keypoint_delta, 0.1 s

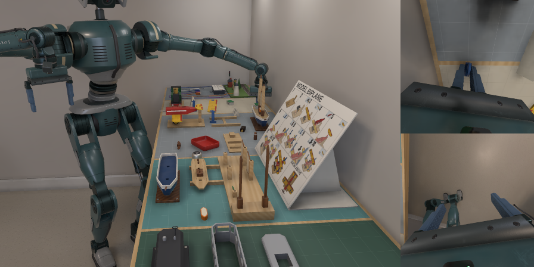R -480 269 1032, -1 100 2, -77 0 -64, 106. L 307 486 1691, 0 100 0, -99 0 16, 14. Base. Camera 500, -1 34 94, 100 2 0

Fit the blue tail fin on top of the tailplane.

L499500499507499500495499501 B500500500
